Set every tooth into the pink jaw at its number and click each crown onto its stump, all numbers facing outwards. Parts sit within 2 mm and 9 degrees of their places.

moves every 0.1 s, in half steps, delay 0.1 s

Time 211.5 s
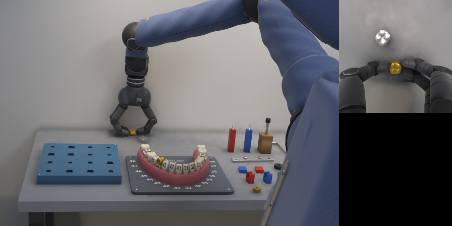C517 R479651678499600502402500481024t500476658i515523660m485522660e566525620

Rt500500499i500500499m500499499
Rt500502498i500499498m500498498
Rt500504498i500498498
hold
Rt500504499i500497500m500497499
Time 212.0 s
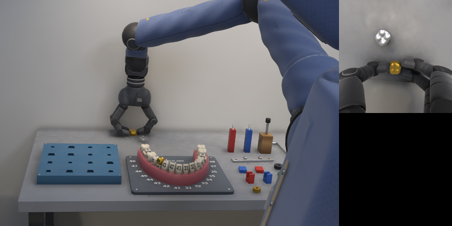C517 R479651678500600502402500481023t500476657i515522659m485521659e566525620

hold
hold
R497498497t500504499i500496499m500496499
R497494497
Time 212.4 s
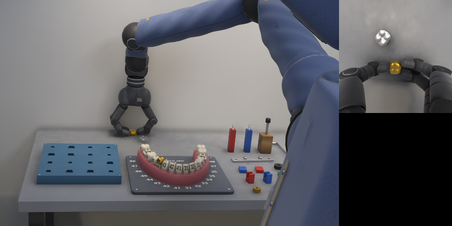C517 R479651678500600502402500481022t500476658i515522660m485521660e566525620

R499488498
R499480498m500496499
R499466498
R497450497
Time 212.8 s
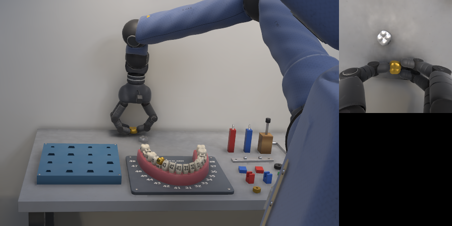C517 R479647678499600502402500481022t500476658i515521660m485520660e567523619

R501432492499500498500
R507422484496502498500
R521432468496504498500
R534454452496506498500e550482496
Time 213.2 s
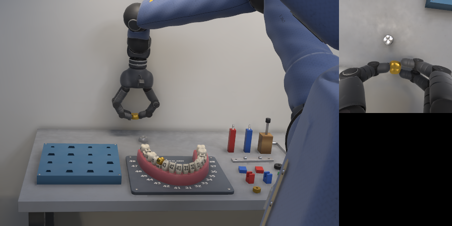C517 R481632675500600501402500482022t500476658i515521660m485520660e572517617

R544478439499508498500e562486497
R544494434499510498500e568500502
R548502428499510498500
R551502429499508498500
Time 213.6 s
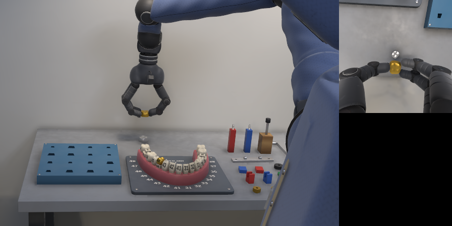C517 R491629662500600501401500489022t500476658i515521660m485520660e588515617

R552502427499508498500
R551502426497508497500
R548502428497508497500
R543502432499508498500e560516495
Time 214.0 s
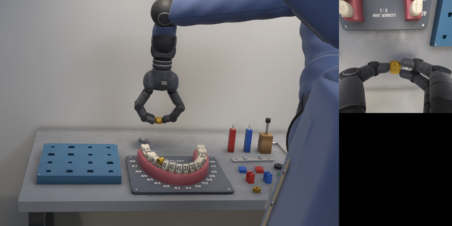C517 R502629647500600501400500494022t500476658i515521660m485520660e604521618

R544502434499508498500e553480480
R549500427499508498500e549444466
R553498422497508500500e546422452
R559500417497510500500e551426449
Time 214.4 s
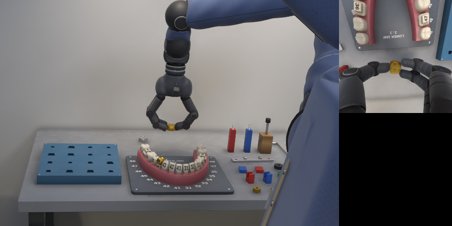C517 R513630632500600501400500500022t500476658i515521660m485520660e614509610

R564500413497512500500e564462459
R564502410497512500500e573490470
R559502417497510500500
R551504426499510498500
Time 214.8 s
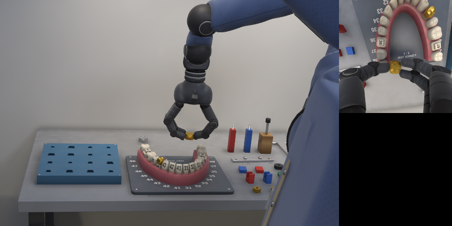C517 R527630614499600501400499508022t500476658i515521660m485520660e627503602

R538510442499508498500
R525516457
R511520476497502497500
R502520490
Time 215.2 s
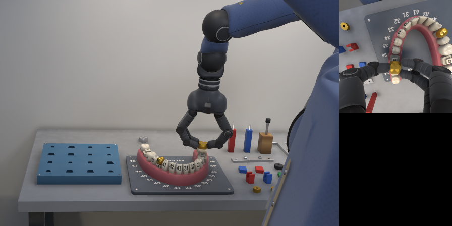C517 R534632605500600500401500512022t500476658i515521660m485520660e632503600

R499514498
R497506500
hold
hold
hold
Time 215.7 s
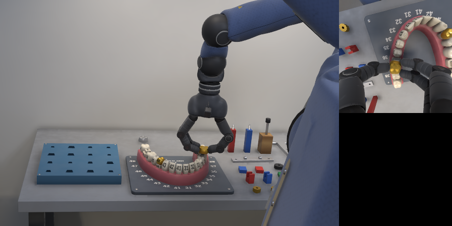C517 R534634605501600500401501513022t500476658i515521660m485520660e632504601

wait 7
R496498498
hold
R496500498
hold
hold
R495500497
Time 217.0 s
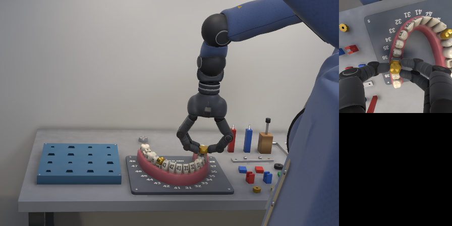C517 R534634605501600500401501513022t500476658i515521660m485520660e632504601

R493502495500500503500
R495506497
R496508498
R496508498
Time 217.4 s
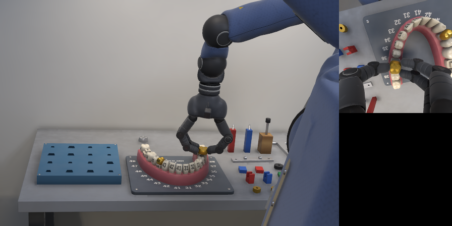C517 R534635604499600500401499513022t500476658i515521660m485520660e632505602

R496508498
R496506498
R496506498
R496506498
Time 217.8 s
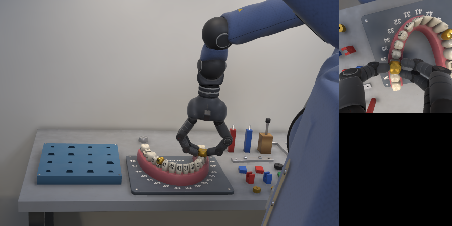C517 R533637604499600500401499513022t500476658i515521660m485520660e632506602

R496508498
hold
R497500500
hold
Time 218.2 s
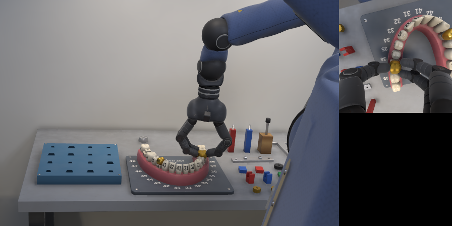C517 R533637604499600500401499513020t500477658i515520659m485519660e632506603

hold
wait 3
Ri500497499
R497500497t500501500i500499500m500499500
Rt500499500i500501500m500501500
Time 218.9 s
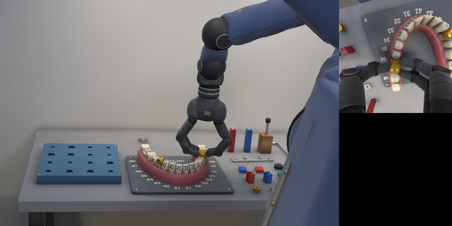C517 R533637604499600500401499513020t500477658i515520659m485520660e632506603

Rt500498500i500502500m500502500
R496502498
hold
Rt500498500i500503500m500504500
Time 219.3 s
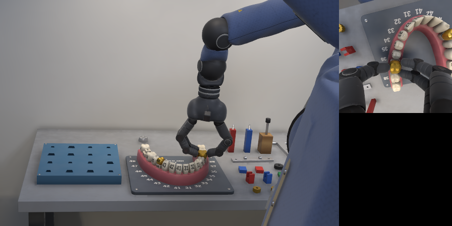C517 R534637604499600500401499513023t500475658i515522660m485521660e632506603

R497498500t500496500i500505500m500506500
R496494498
R494484499
R492474499i500502500
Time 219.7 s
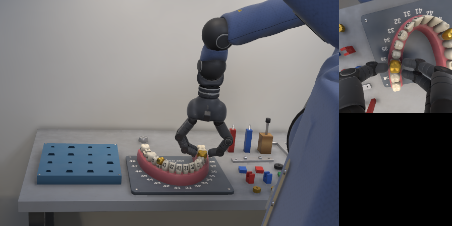C517 R533636604499600500401499513032t500472658i515526660m485527660e632506602

R480476501
R468488502
R467500503
R476506502
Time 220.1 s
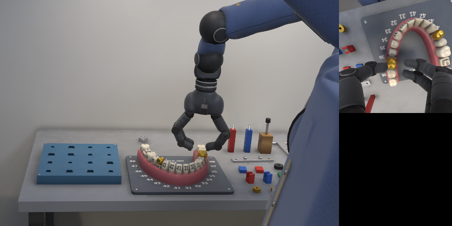C517 R529632605499600500401499513034t500471658i515528660m485527660e629506604

R487506500
R494506499
R496508498
R496512498
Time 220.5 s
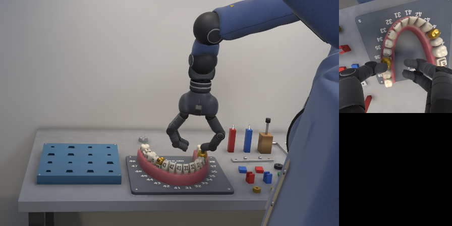C517 R527634605499600500401500513034t500471658i515528660m485527660e627507605

R496516498t500500501
R496522498
R496526498500500500500
R494530499t500499504
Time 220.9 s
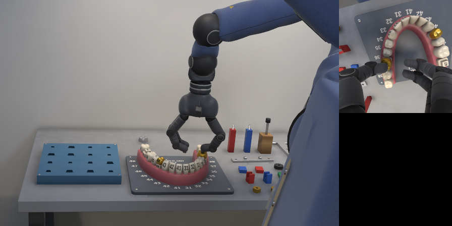C517 R528635605500600500401500513033t500472656i515528660m485527660e627507605

R493530498t500499505
R493530498
R493528498t500499508
R493524498t500498509
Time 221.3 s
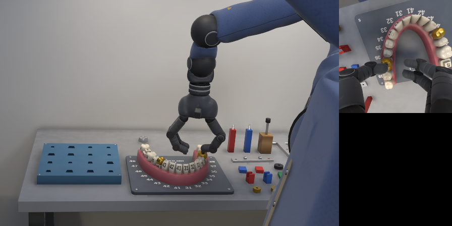C517 R528636605502600500401502513033t500472654i515528660m485527660e625508606

R493516498t500498510
R493506498t500498510
R493498498t500498509
R495492497t500498507
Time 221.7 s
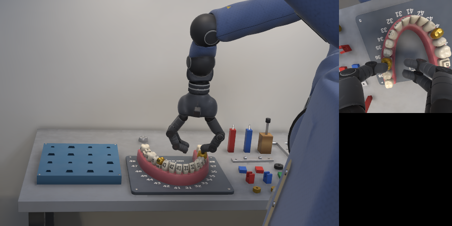C517 R528634605502600500401502513033t500471659i515528660m485527660e625507606

R497494497t500498505
R497498497
Rt500498500
Rt500498499
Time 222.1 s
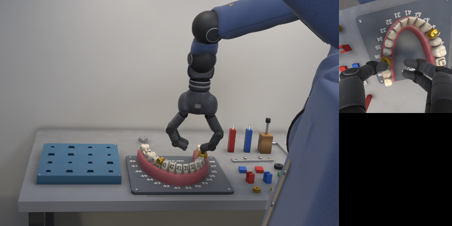C517 R527633605500600500401500513034t500471664i515528660m485527660e627506605

Rt500499498i500499500
R492494506500502500500t500500498
R485486517500504500500t500501497
R472486538500508500500t500501497
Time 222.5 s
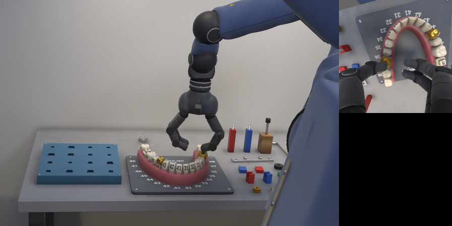C517 R527632606500600500401500513034t500470662i515527660m485527660e627506605

R460492555500512500500
R444496578500514500500e458512521
R437498591500514500500t500501499
R434498594502512499500e445528531
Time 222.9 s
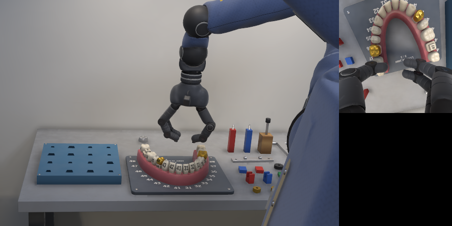C517 R518630620500600499402500522033t500471659i515527660m485527660e617507609

R437500591503512500500e448534531
R439500590503512500500e445522524
R439500587501512502500e438508516
R441500586501512502500
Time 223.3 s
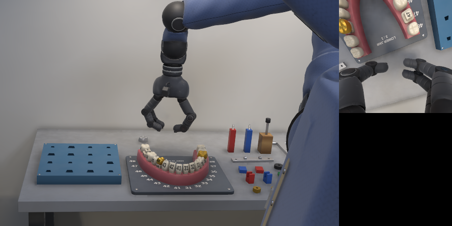C517 R505630639501600499405501531033t500472658i515527660m485527660e602509613

R441500586503514500500e424492504
R441502586504514502500e412480496
R448516575504512502500e420494500
R461536557503510500500
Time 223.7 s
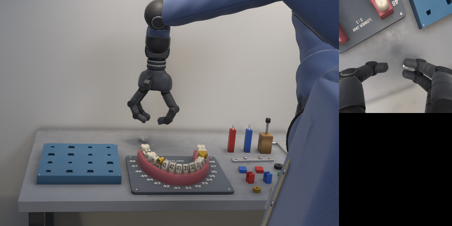C517 R493631657501600499408501540033t500472658i515527660m485527660e583505612

R476552534501508502500
R487554516
R495546504
R497532497
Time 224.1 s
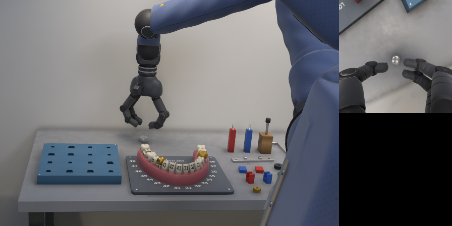C517 R489641664500600499410501544033t500472658i515527660m485527660e577511615

R497518497
R497510497
hold
hold
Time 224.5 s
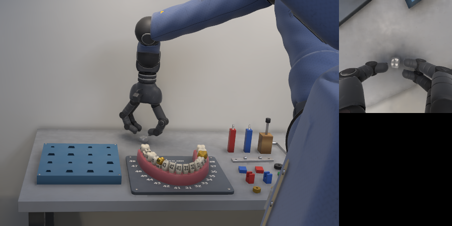C517 R489645664500600500410500544033t500472658i515527660m485527660e578512615

R497500500
hold
hold
R497510497502502499500
R500522497502504499500
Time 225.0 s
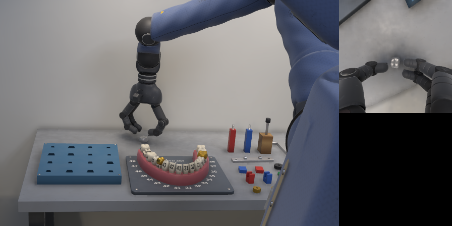C517 R489645664500600500410500544033t500472658i515527660m485527660e578512615

R499528498
R497526500
R499520498
R500514497
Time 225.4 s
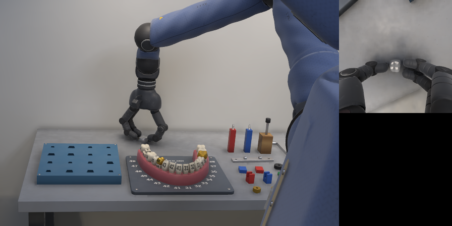C517 R489650664500600500411500545033t500472658i515527660m485527660e577514616

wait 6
R499502498
hold
hold
R497500500
Rt500503500i500496500m500496500
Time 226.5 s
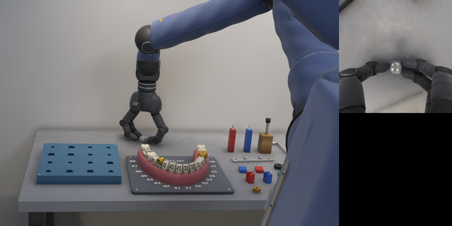C517 R489651664500600500411500545032t500472658i515527660m485527660e577515617

Rt500504500m500495500
Ri500496500
Rt500503500i500496500m500495500
Rt500503500i500496500m500495500
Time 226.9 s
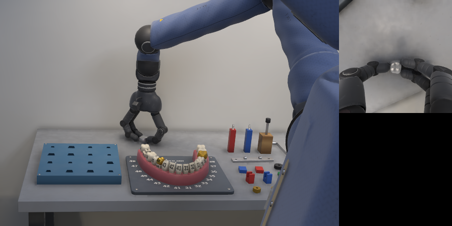C517 R489651664500600500411500545023t500476658i515522660m485522660e577515617

Rt500498500i500495500m500495500
Rt500499500i500500499m500500499
Rt500502499i500499499m500499499
R499500498t500505498i500499499
Rm500498499
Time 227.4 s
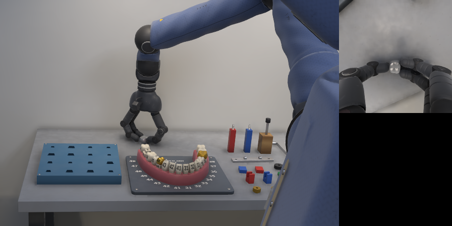C517 R489651664500600500411500545022t500476658i515521659m485521660e577515617

Rt500505498i500496499m500496499
hold
hold
R497498497
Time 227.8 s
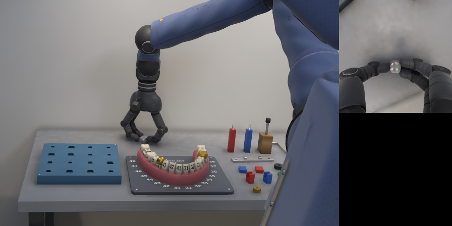C517 R489651664500600500411500545021t500477658i515520660m485520660e577515617

R497494497
R499488498i500496499
R499480498
R497466497
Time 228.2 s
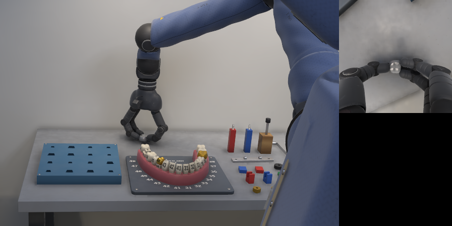C517 R489649664500600500411500545021t500476658i515520660m485520660e578514616

R496448495500498500500
R498432488500488500500
R500426477500478500500
R502436448499470498500e518460481
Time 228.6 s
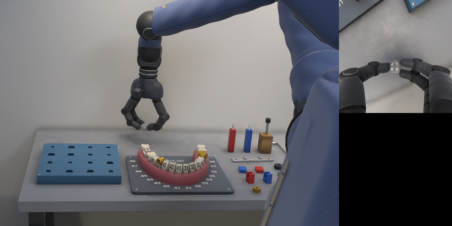C517 R489636661499600500407499538021t500476658i515520660m485520660e581507613

R503454421500464497500e523462481
R505474394500460497500e534472485
R508494376499460498500e538486490
R510504369499460498500e537492491
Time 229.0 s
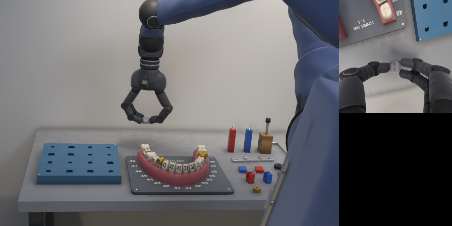C517 R491629641500600501401500511021t500476658i515520660m485520660e588499609

R507502368499460498500e532492492
R506500380499460498500e523492494
R505502394497460500500e517494496
R504512415497466500500
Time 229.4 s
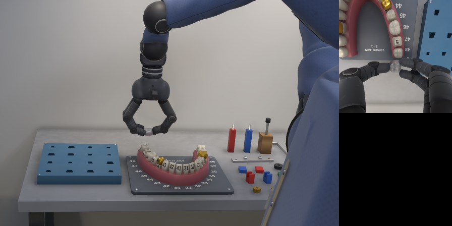C517 R494629616500600501402500482021t500476658i515520660m485520660e591495606

R503518436497474500500
R500522462499486498500
R497520484499494498500
R496514495
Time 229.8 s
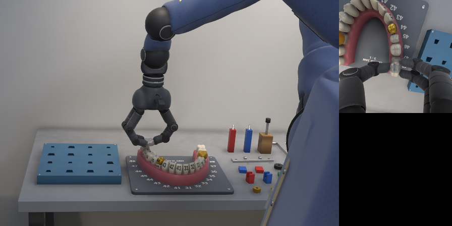C517 R495633607500600501405500470021t500476658i515520660m485520660e590495606

R497508500
hold
hold
hold
hold
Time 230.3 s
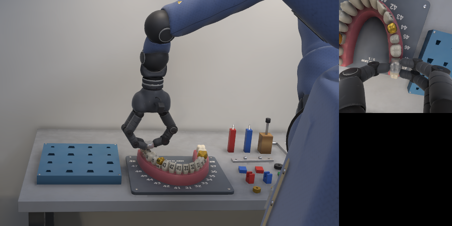C517 R494634607500600500405500470021t500476658i515520660m485520660e590496606

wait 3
R496502498
R496504498
R496506498500502500500
R496506498
R496506498
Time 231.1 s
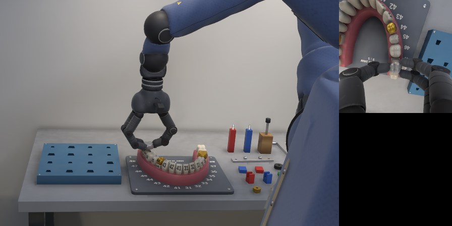C517 R494635607500600500404500471021t500476658i515520660m485520660e589496607

R497506500
R499508498
R499508498
R496508498
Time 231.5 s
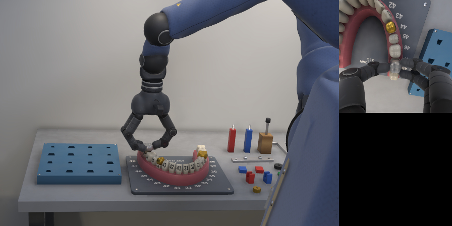C517 R494637607500600500404500471021t500476658i515520660m485520660e589497607

R496508498t500505499i500495498m500496499
hold
hold
hold
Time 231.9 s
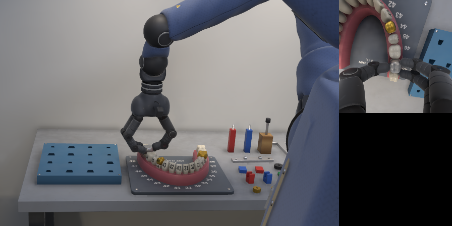C517 R494637607500600500404500471020t500477659i515520660m485520660e589498608

hold
Rt500504498i500497498
Rt500501500i500499500m500499500
Rt500499500i500501500m500501500
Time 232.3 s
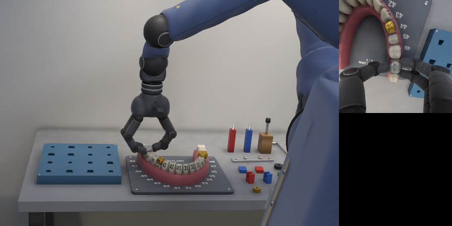C517 R494638607500600500404500471021t500477659i515520660m485520660e589498608

Rt500498500i500502500m500502500
R499496498t500497500i500503500m500504500
R496482498t500496500i500504500m500505500
R493470498i500505500m500506500
